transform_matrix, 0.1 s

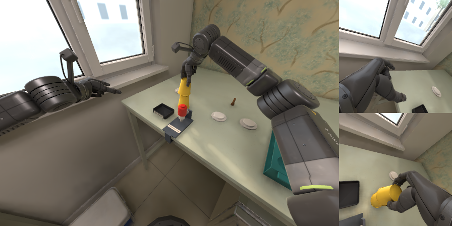R 632 -175 1167, 1 2 -100, 100 5 1, 47, tips 15 14 125, 24 77 125, 6 77 125, -9 40 62, -22 39 56. L 569 172 1182, 55 -67 -50, -77 -64 0, 56, tips 15 2 125, 15 -95 125, 6 -44 74, -10 -41 66, -21 -39 60. Base. Head -8 38. Camera 92 -11 1414, 76 -11 -64, -14 -99 0
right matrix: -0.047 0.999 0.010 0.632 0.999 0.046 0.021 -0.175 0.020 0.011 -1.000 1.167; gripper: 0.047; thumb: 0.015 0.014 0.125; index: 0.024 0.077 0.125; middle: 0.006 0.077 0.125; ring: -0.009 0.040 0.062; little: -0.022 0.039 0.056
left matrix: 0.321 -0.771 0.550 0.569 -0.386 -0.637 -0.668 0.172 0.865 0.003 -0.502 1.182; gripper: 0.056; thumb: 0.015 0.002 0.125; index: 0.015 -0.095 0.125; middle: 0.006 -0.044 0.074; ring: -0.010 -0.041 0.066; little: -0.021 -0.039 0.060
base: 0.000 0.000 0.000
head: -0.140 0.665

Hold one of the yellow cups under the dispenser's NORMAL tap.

right matrix: 0.002 0.997 0.077 0.620 0.993 -0.012 0.120 -0.170 0.120 0.076 -0.990 1.195; gripper: 0.032; thumb: 0.015 0.017 0.125; index: 0.024 0.075 0.125; middle: 0.006 0.075 0.125; ring: -0.010 0.040 0.062; little: -0.021 0.039 0.056
left matrix: 0.322 -0.770 0.550 0.569 -0.385 -0.637 -0.667 0.173 0.865 0.003 -0.502 1.190; thumb: 0.015 0.002 0.124; index: 0.015 -0.096 0.125; middle: 0.006 -0.044 0.075; ring: -0.010 -0.040 0.066; little: -0.021 -0.039 0.059
head: -0.139 0.665
